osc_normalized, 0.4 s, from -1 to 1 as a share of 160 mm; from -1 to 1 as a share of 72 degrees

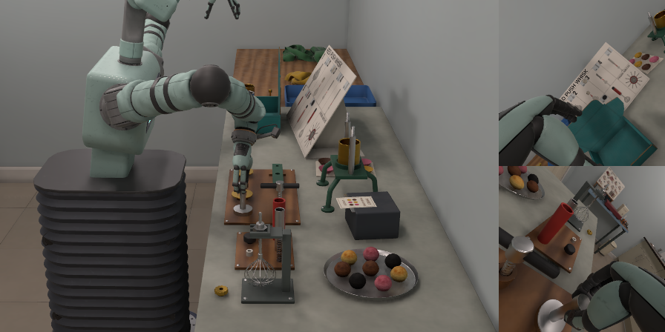R 376 -267 72, 0 -1 -100, -26 -97 1, 14, tips 13 25 105, 18 52 105, 3 52 105. L 293 399 390, 0 0 -100, -100 0 0, 81, tips 13 10 103, 18 -89 104, 3 -90 105. Base. Camera 420 -1921 827, -2 92 -39, 100 1 -1

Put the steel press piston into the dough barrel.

[0.007, 0.012, 0.047, -0.001, 0.001, 0.014, 1.00, 0.006, 0.044, -0.018, 0.001, -0.031, -0.010, 0.000, -0.014, -0.004, 0.000, 0.000, 0.000, 0.000, 0.000, 0.000, -1.00, 0.000, 0.000, 0.000, 0.000, 0.000, 0.000, 0.000, 0.000, 0.000, 0.000, 0.000, 0.000]
